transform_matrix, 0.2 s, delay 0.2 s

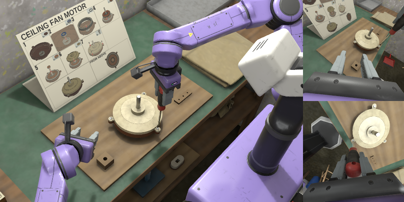R 415 -120 1047, -1 -5 -100, 95 -32 1, 33. L 482 133 1027, 40 -73 -56, -88 -48 1, 42. Base. Camera -27 532 1924, 39 -53 -75, -74 -66 8
right matrix: 0.322 0.947 -0.010 0.415 0.945 -0.322 -0.053 -0.120 -0.053 0.008 -0.999 1.047; gripper: 0.033
left matrix: 0.276 -0.876 0.396 0.482 -0.486 -0.482 -0.728 0.133 0.829 0.008 -0.559 1.027; gripper: 0.042
base: 0.000 0.000 0.000

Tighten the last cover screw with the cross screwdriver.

right matrix: -0.698 0.715 0.043 0.416 0.714 0.699 -0.040 -0.119 -0.059 0.002 -0.998 1.047; gripper: 0.000
left matrix: 0.276 -0.876 0.396 0.482 -0.486 -0.482 -0.728 0.133 0.829 0.008 -0.559 1.026
